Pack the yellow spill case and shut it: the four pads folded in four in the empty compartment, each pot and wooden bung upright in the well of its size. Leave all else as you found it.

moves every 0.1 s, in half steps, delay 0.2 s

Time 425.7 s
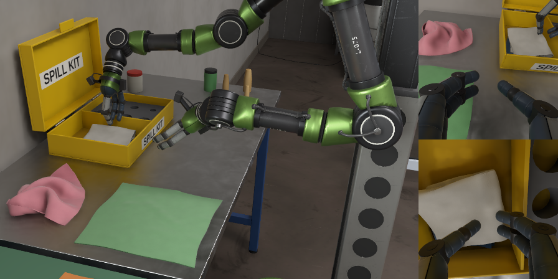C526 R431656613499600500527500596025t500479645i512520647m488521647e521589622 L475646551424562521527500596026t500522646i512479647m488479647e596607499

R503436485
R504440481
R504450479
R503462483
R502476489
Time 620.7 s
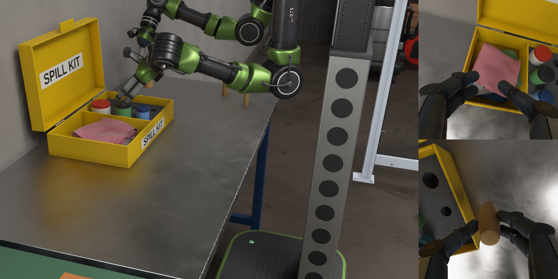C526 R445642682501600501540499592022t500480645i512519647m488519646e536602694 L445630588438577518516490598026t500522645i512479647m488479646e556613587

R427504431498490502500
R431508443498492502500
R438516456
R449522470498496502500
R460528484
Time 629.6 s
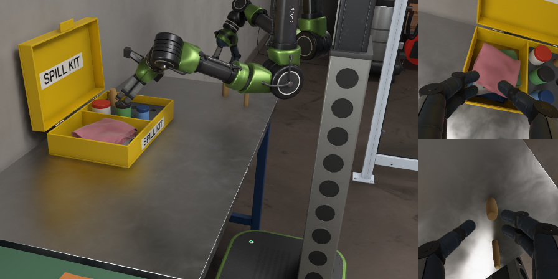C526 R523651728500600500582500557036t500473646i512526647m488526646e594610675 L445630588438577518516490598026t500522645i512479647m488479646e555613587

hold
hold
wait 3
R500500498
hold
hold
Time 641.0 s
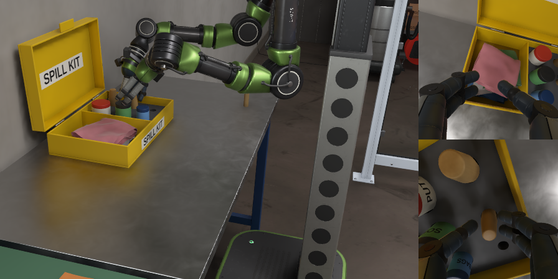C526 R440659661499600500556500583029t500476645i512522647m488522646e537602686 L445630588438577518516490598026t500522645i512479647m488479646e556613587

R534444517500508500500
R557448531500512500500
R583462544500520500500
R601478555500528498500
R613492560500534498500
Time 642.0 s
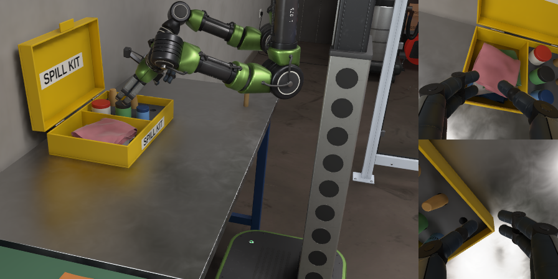C526 R472647678499600500579501561029t500476645i512522647m488522646e570612691 L445630588438577518516490598026t500522645i512479647m488479646e555613587

R621502561502538498500
R620502559502538500500
R624502554502538500500
R623502550500538500500
R620502545500538500500
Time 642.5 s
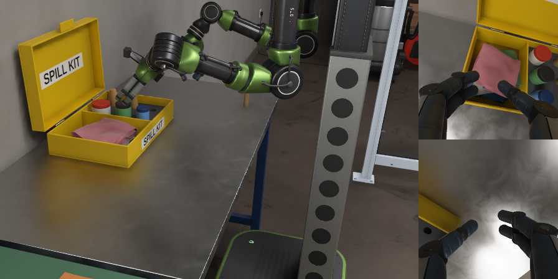C526 R494647689499600500592501539029t500476645i512522647m488522646e597611690 L445630588438577518516490598026t500522645i512479647m488479646e555613587

R617504541502538500500
R616506535502538500500
R617510531502538498500
R616514527500538498500
R613516524500538500500
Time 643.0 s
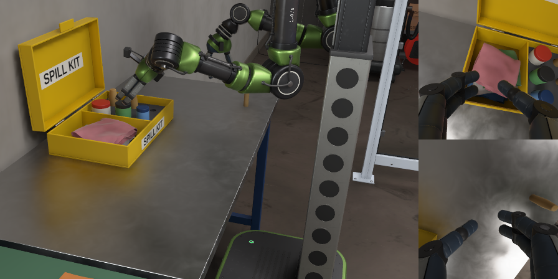C526 R518648698499600500599501513029t500476645i512522647m488522646e622602682 L445630588438577518516490598026t500522645i512479647m488479646e555613587

R597520517500530500500
R580522510502522500500
R556520505
R539518502502508500500
R523512501
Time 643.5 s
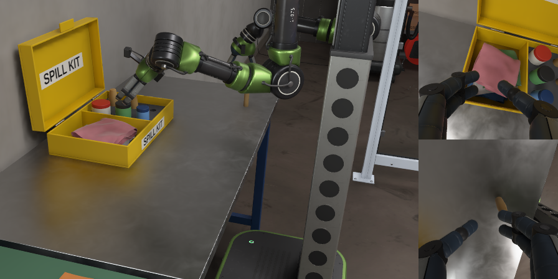C526 R539652702499600500600501490029t500476645i512522647m488522646e637590668 L445630588438577518516490598026t500522645i512479647m488479646e555613587

hold
hold
hold
hold
R500506502t500502499i500498499
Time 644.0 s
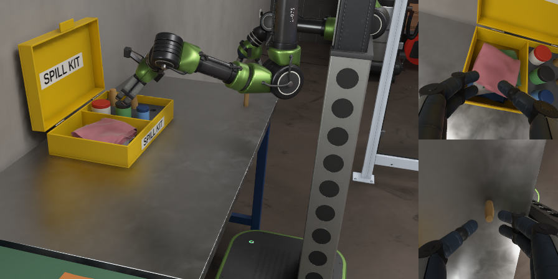C526 R543654702499600501599501488029t500476645i512522647m488522646e639588666 L445630588438577518516490598026t500522645i512479647m488479646e555613587

R500514502t500506498i500495498m500497499
R500524502498498498500t500502499i500498499m500499500
R500532502t500505499i500496499m500496499
R500538502t500508498i500493499m500493499
R500538502t500510497i500492498m500492498
R502534500t500498501i500501501m500501501
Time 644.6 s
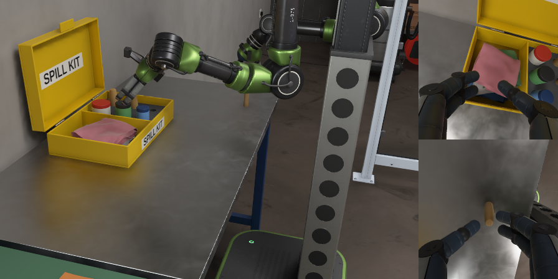C526 R543658702500600500599500489021t500481644i512518645m488520646e637589664 L445630588438577518516490598026t500522645i512479647m488479646e555613587

R502526500t500493503i500506502
R502516500t500491503m500505502
Rt500496502
hold
hold
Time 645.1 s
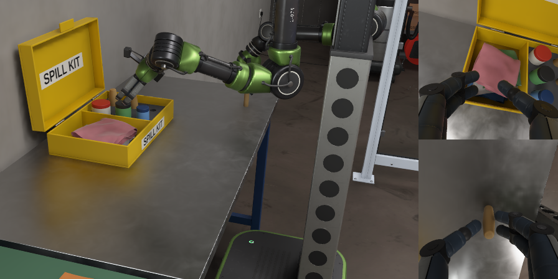C526 R543664702500600499599500489023t500479645i512519647m488519646e636589665 L445630588438577518516490598026t500522645i512479647m488479646e555613587

hold
Rt500505500i500496500m500496500
Rt500506500i500495500m500495500
Rt500506500i500495500m500495500
Rt500506500i500495500m500495500
Rt500506500i500495500m500495500
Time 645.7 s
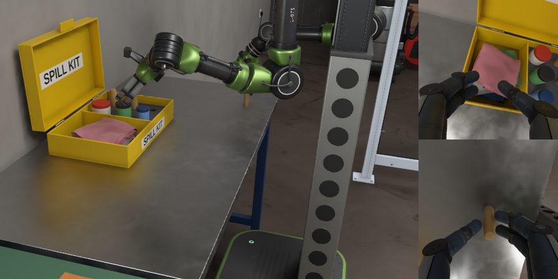C526 R543664702500600500599500489014t500484646i512516647m488516647e636589665 L445630588438577518516490598026t500522645i512479647m488479646e555613587

Rt500501500i500495500m500498500
Rt500503498i500499499
Rt500507497i500496498m500495498
Rt500512495i500494497m500493497
Rt500512495i500492497m500491496
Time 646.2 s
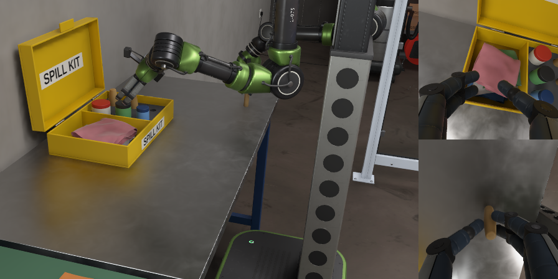C526 R543664702500600500599500489010t500487646i512513647m488514647e636589665 L445630588438577518516490598026t500522645i512479647m488479646e555613587

Ri500492497m500490496
hold
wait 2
R500492500
R500484500
R498472500
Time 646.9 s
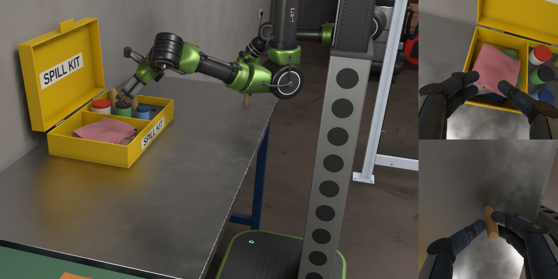C526 R543664702500600500599500489008t500488645i512513646m488514647e636589665 L445630588438577518516490598026t500522645i512479647m488479646e555613587

R494462501
R484452499500494500500
R469446498500488500500
R449446490500482500500
R431452484500480500500
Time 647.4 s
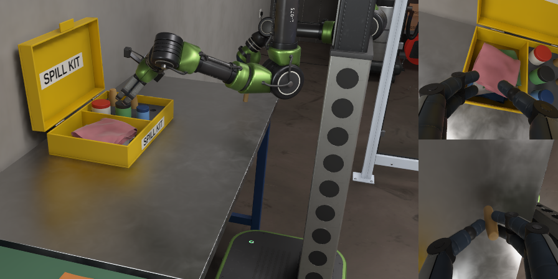C526 R541657702500600500600500491008t500488645i512513646m488514647e636590667 L445630588438577518516490598026t500522645i512479647m488479646e555613587

R417458476500478500500
R412466471500478500500
R409472466500476500500
R406478460500472500500
R403480455498466500500
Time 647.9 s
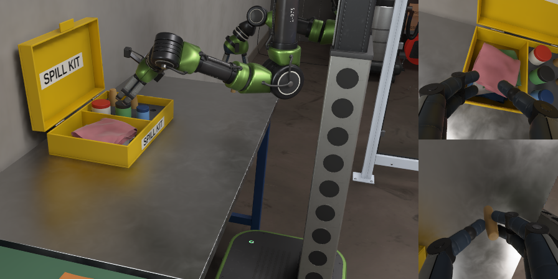C526 R526648698500600500600500505008t500488645i512513646m488514647e626601682 L445630588438577518516490598026t500522645i512479647m488479646e555613587

R398482452498462500500
R395484448498458500500
R394484444500458500500
R394486440498458500500
R395488438498458500500
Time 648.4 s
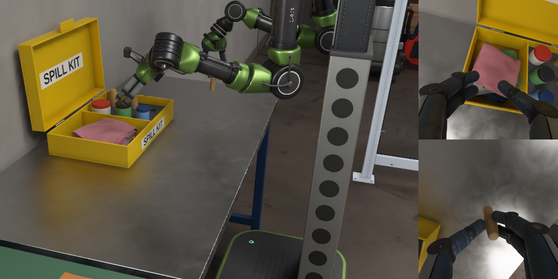C526 R505645689501600500595499530008t500488645i512513646m488514647e602610690 L445630588438577518516490598026t500522645i512479647m488479646e555613587

R395490436498458500500
R398490433498458500500
R403492434500458500500
R409494435500462500500
R418498439502468500500t500509497i500491497m500489496
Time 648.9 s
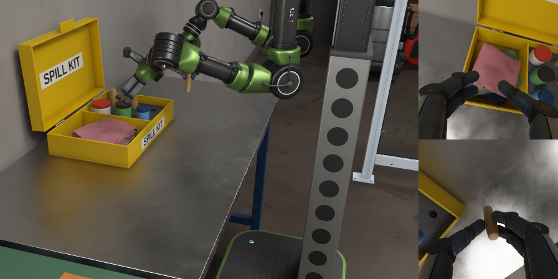C526 R482643676501600500582499558008t500488645i512513646m488514647e576613691 L445630588438577518516490598026t500522645i512479647m488479646e555613587

R427502442502476498500
R433506444503480495500
R438510446503482495500
R445516450503482495500
R452522455503482495500
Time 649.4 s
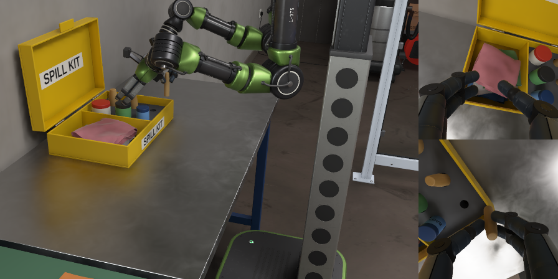C526 R466643663503600502568496573008t500488646i512512646m488513647e556610687 L445630588438577518516490598026t500522645i512479647m488479646e555613587

R466528466
R479532480
R492530489
R499524496
hold
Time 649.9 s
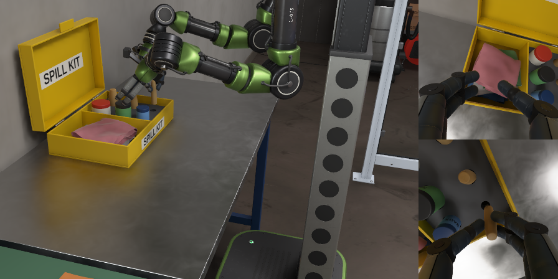C526 R457649656506600505561492579008t500488646i512512646m488513647e548607685 L445630587438577518516490598026t500522645i512479647m488479646e555613587

hold
hold
hold
R501500504496500503500
R501500506495500505500
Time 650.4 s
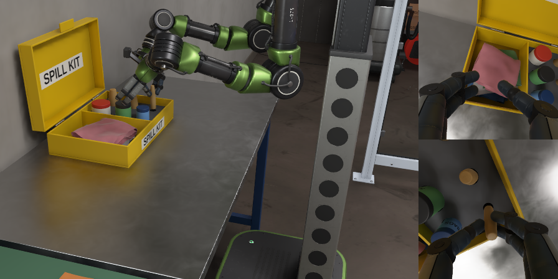C526 R457651655506600504561493579008t500488646i512512646m488513647e548607685 L445630588438577518516490598026t500522645i512479647m488479646e555613587

R503502505495500505500
R503504504
R502506502
R502508502
R502512502
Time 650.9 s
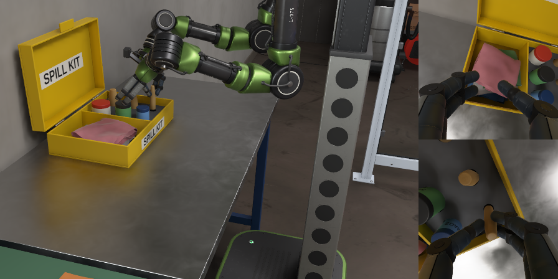C526 R457652656504600502561496579008t500488646i512512646m488513647e550608685 L445630588438577518516490598026t500522645i512479647m488479646e555613587

R502514502
R502518500
R502520500
R504524499
R504528501
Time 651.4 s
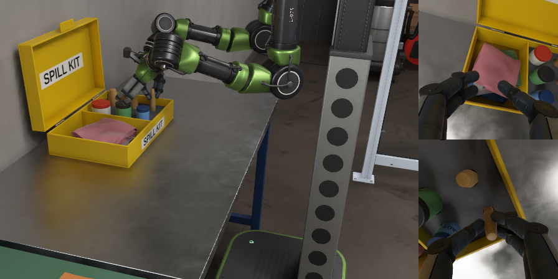C526 R457656656504600502561496579008t500487646i512512646m488513647e550608685 L445630588438577518516490598026t500522645i512479647m488479646e555613587

R504530501
R502530502
R502524502
R502516502
hold
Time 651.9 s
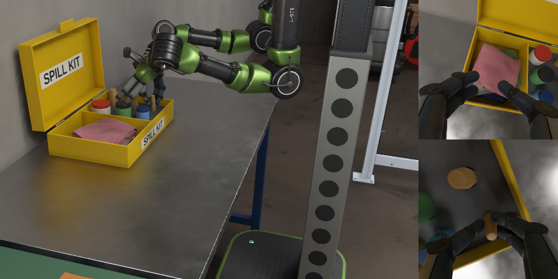C526 R457662656504600502561496579008t500487646i512512646m488513647e551608685 L445630588438577518516490598026t500522645i512479647m488479646e555613587

hold
R502500500
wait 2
Rt500505498i500497499m500495498
R502500502t500499500i500499500m500499500
Rt500498500i500502500m500502500
Rt500497500i500503500m500503500
Rt500497500i500504500m500504500
Rt500494500i500506500m500506500
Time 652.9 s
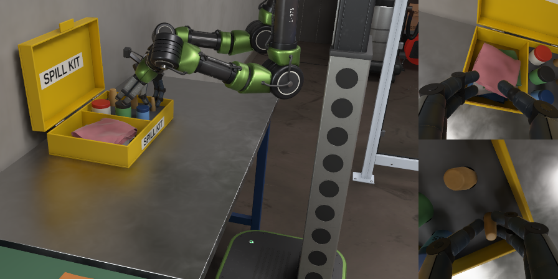C526 R457663656503600502561496579011t500485646i512513647m488514647e551608685 L445630588438577518516490598026t500522645i512479647m488479646e555613587

Rm500504500
Ri500503500m500502500
Rt500499500
hold
hold
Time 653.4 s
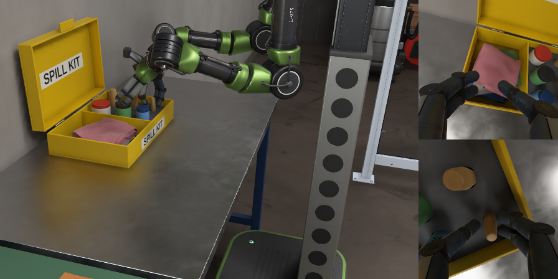C526 R457663656503600502561496579023t500479646i512519647m488520647e551608686 L445630588438577518516490598026t500522645i512479647m488479646e555613587

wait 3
R502494500 L502494502
R502484500e498486500 L502484502e498486500
R502468502e498468500 L502468502e500468500
R502452502e498452500 L502450500e498452500
R502438502e498446500 L504436499e496446499
R502434502e498444500 L504434499e496446499
R502436502e498444500 L502436502e496446499
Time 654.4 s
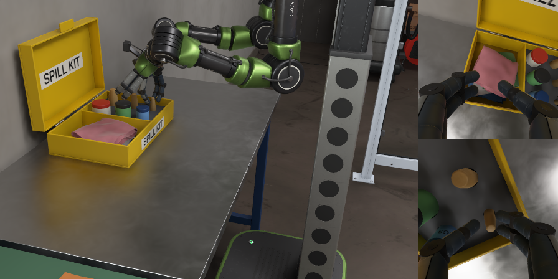C526 R457656656503600502561496579023t500479646i512519647m488520647e551602686 L445623587438577518516490598026t500522645i512479647m488479646e555606587

R502442502e498444500 L502442502e498446498
R502444500e498444500 L502442502e498446498
R502444500e498446500 L502444502e500446500
R502446500e498446500 L502446502e500446500
R502446502e498446500 L502446502e500446500
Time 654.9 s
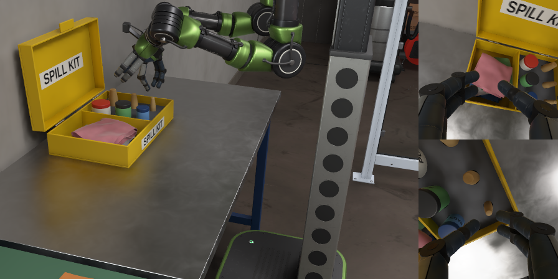C526 R457644656503600502561496579023t500479646i512519647m488520647e551591685 L445611587438577518516490598026t500522645i512479647m488479646e555595587

R502452502e498446500 L502452502e500446500
R502462502e498450500 L502462502e502450502
hold
hold
hold
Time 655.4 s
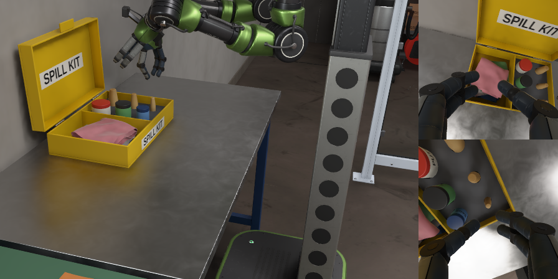C526 R457635656503600502561496579023t500479646i512519647m488520647e551580686 L445602588438577518516490598026t500522645i512479647m488479646e555585587

hold
R509498502501494506500
R518498507502488510500
R531498510506480517500
R541498512506474521500
R548500513507470525500
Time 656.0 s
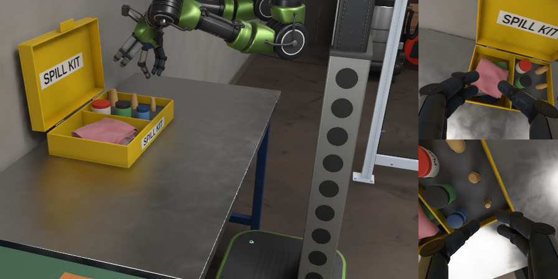C526 R459635657499600503557498582023t500479646i512519647m488520647e555581686 L445602588438577518516490598026t500522645i512479647m488479646e555584587

R550502512508468527500
R549502510510468527500
R549502510510468527500
R549502508510468527500
R551504508508468527500
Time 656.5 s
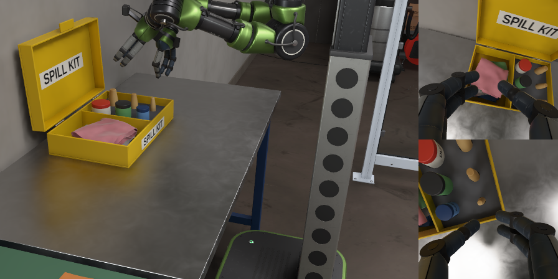C526 R467635659481598507539501592023t500479646i512519647m488520647e571584689 L445602588438577518516490598026t500522645i512479647m488479646e555584587

R550504506508468527500
R552506506508470527500
R552506504504472530500
R552508504500474531500
R552510504499474533500
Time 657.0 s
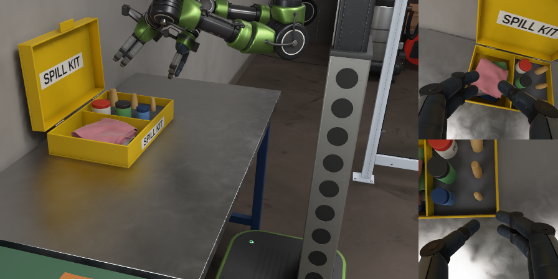C526 R477636660461592506517501599023t500480646i512519647m488520647e588584693 L445602588438577518516490598026t500522645i512479647m488479646e555584587

R551510502497476535500
R553512501495476536500
R555514499495476536500
R555516499495476536500
R555518499495478536500
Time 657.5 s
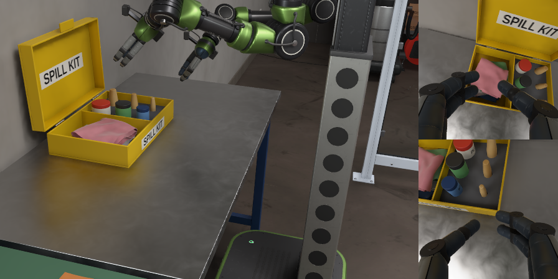C526 R488638660438578494496504600023t500480646i512519647m488520647e605581696 L445602588438577518516490598026t500522645i512479647m488479646e555584587

R554520497495478536500
R554522497495478536500
R554522495495476536500
R556524493495476536500
R556524493495476536500
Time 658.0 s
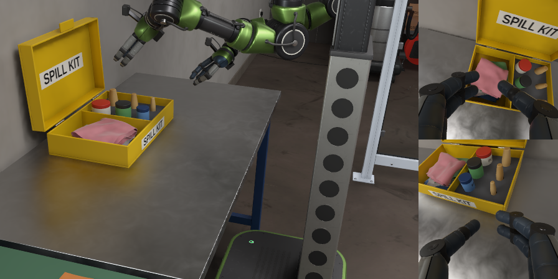C526 R497642659424562482481505598023t500480646i512519647m488520647e617577695 L445602588438577518516490598026t500522645i512479647m488479646e555584587

R553524491495478536500
R547520492496480531500
R537516492497484525500
R522508496497490517500
L502500500
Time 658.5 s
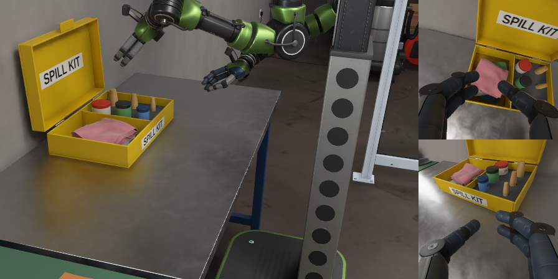C526 R508646657415542468465501594023t500480646i512519647m488520647e620575690 L445602588438577518516490598026t500522645i512479647m488479646e555584587

hold
R502500500
hold
hold
L498512509497502495500t500498500i500502500m500501500
L492530520493504487500t500495498i500504499m500504499
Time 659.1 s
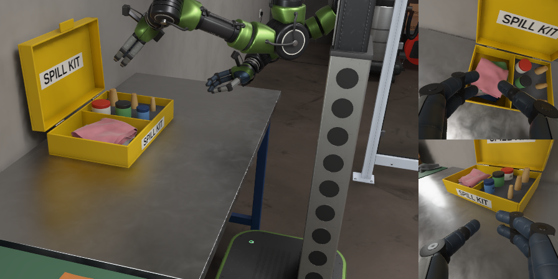C526 R509647656414537464462500592023t500480646i512519647m488520647e620576689 L445602588438577518516490598026t500522645i512479647m488479646e555584587

L485554534489508478500t500499500i500501500m500501500
L480572543486512470500i500499500
L478584550482514465500t500502501
L478590552482514463500
L478592552482514463500
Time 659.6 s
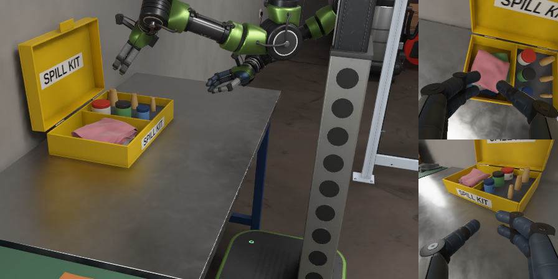C526 R510647656414537464462500592023t500480646i512519647m488520647e620576689 L442614594452586515521495598023t500521645i512480646m488480646e548585585

L480592549484512462500t500501500
L481590547486512464500
L485584544489512468500
L485576538494512473500
L488570533499510476500
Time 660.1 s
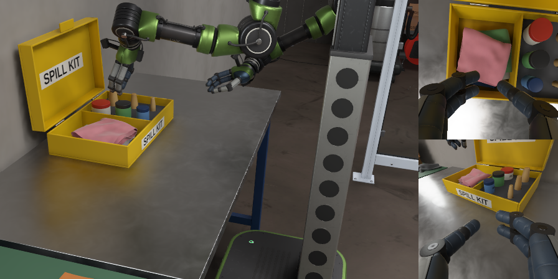C526 R509647656414537464462500592023t500480646i512519647m488520647e620576689 L438635605479598507530500595025t500522645i512480646m488480646e532583585

L490566529503510477500
L491564526504510479500
L491562526504510479500
L491560526504508481500
L492552522505506483500
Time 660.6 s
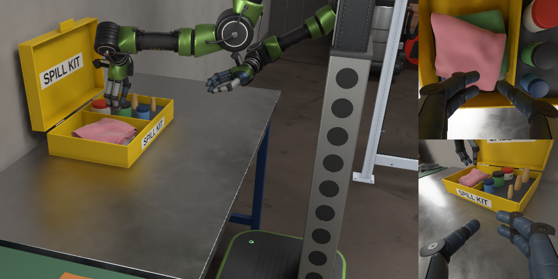C526 R509647656414537464462500592023t500480646i512519647m488520647e620576689 L436648611495599509536494593025t500522645i512480646m488480646e518579586

L495540517503506487500
L498524511
hold
hold
hold
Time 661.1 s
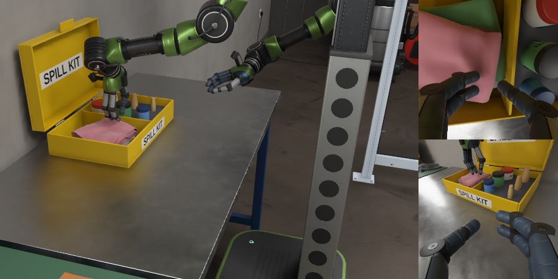C526 R509647656414537464462500592023t500480646i512519647m488520647e620576689 L435656614504599511538488592025t500522645i512480646m488480646e507575587

L502498500
hold
L502500500
L502504500
L502508500
L502512500
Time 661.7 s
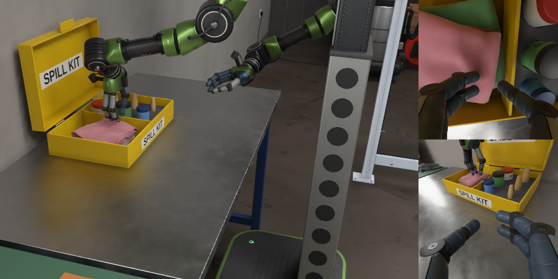C526 R509647656414537464462500592023t500480646i512519647m488520647e620576689 L435657614504599511538489592025t500522645i512480646m488480646e507575587

L502516500
L502518500
L502520500
L502520500
L502518500
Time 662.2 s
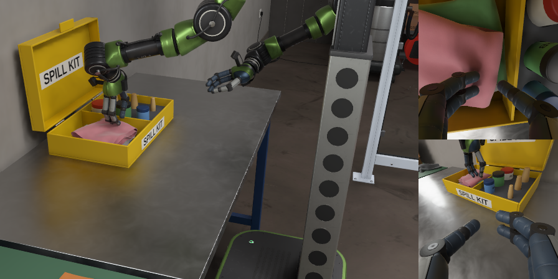C526 R509647656414537464462500592023t500480646i512519647m488520647e620576689 L435660614504599511538488592025t500522645i512480646m488480646e506574587

L502514500
hold
L502504500
hold
hold
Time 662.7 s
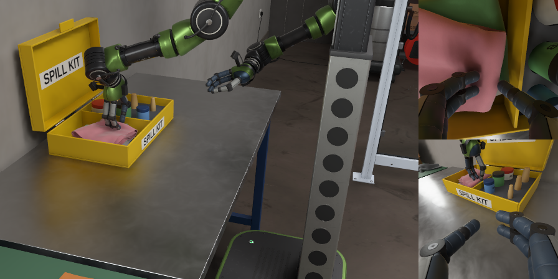C526 R509647656414537464462500592023t500480646i512519647m488520647e620576689 L435663614504599511539488592025t500522645i512480646m488480646e504573587

hold
L502500502498500500500
L502500502496500501500
L502502502493500504500
L502504502491500504500
L505506503489500504500
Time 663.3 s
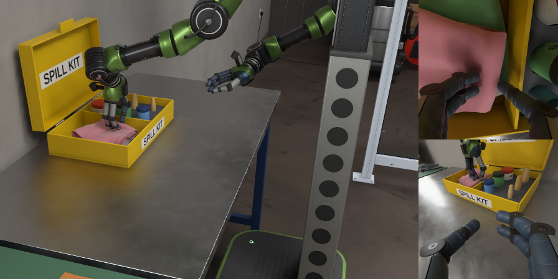C526 R509647656414537464462500592023t500480646i512519647m488520647e620576689 L435663614504600509539490592025t500522645i512480646m488480646e504573588

L503504504487500505500
L502504502489500504500
L502502502491500504500
hold
hold
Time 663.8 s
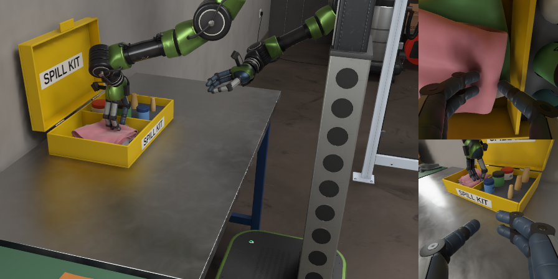C526 R509647656414537464462500592023t500480646i512519647m488520647e620576689 L435665614500600500539500592025t500522645i512480646m488480646e506574589

hold
L502500500t500496500i500504500m500503500
L502500498i500505500m500504500
Lt500495500
L501498496t500495500i500505500m500504500
L499498494t500495500i500505500m500504500
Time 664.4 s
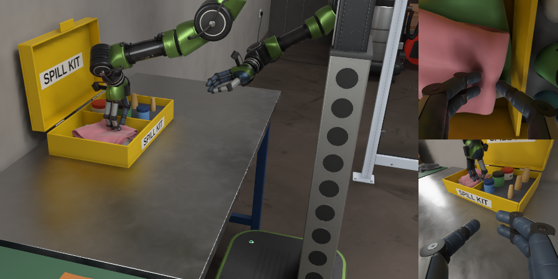C526 R509647656414537464462500592023t500480646i512519647m488520647e620576689 L435665614500600500539500592018t500518645i512483646m488483646e507574589

L498498492t500495500i500505500m500504500
L498500492t500495500i500505500m500504500
L500500492t500495500i500505500m500504500
Lt500495500i500505500m500504500
L501498496t500495500i500505500m500504500
